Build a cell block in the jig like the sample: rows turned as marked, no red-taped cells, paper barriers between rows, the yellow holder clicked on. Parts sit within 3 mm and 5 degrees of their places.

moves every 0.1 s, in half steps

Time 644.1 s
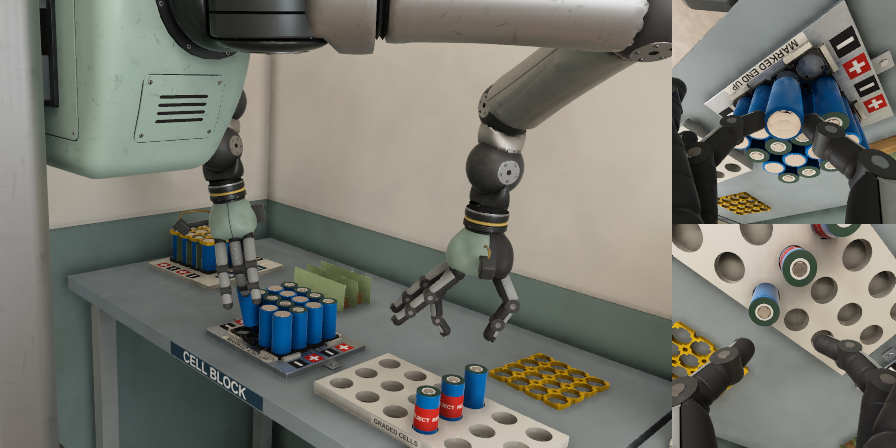C514 R552595482496600501400496503046t500467645i523603629m500531646r477603629e569487418 L465600531521598497496503600025t500522645i523420645m500479646r477420645e400499578

R520550484 L502518497
R508540491 L501504498
R501522496
R497506501
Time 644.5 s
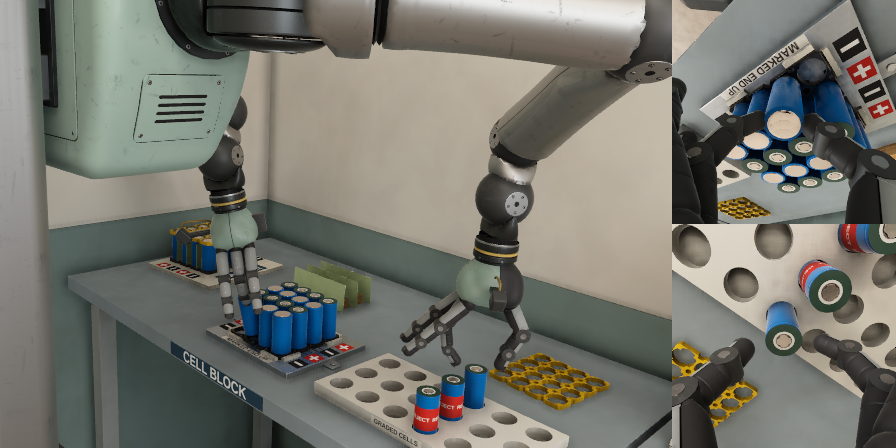C514 R555603480496600500400496503046t500467645i523603629m500531646r477603629e569491418 L466602531521598497496504600025t500522645i523420645m500479646r477420645e400501578

hold
hold
hold
hold
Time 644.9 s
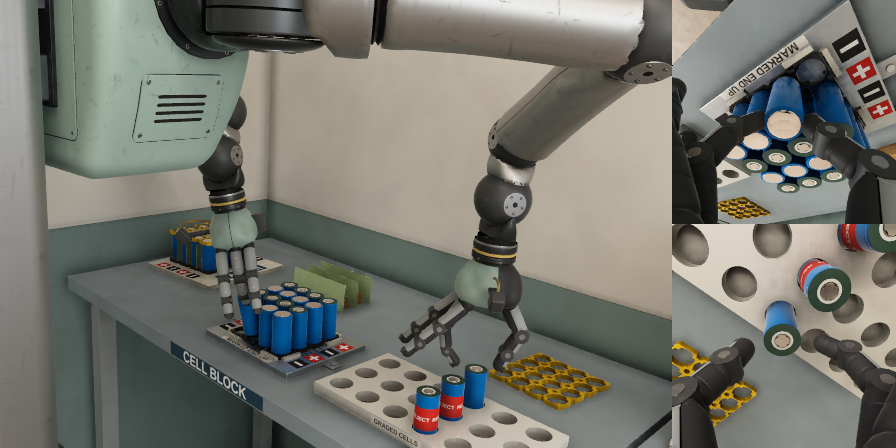C514 R554603480496600500400496503046t500467645i523603629m500531646r477603629e569492418 L466602531521598497496504600025t500522645i523420645m500479646r477420645e400501578

L507502497501500503500
L514508497499500504500
L510508499
L503506499
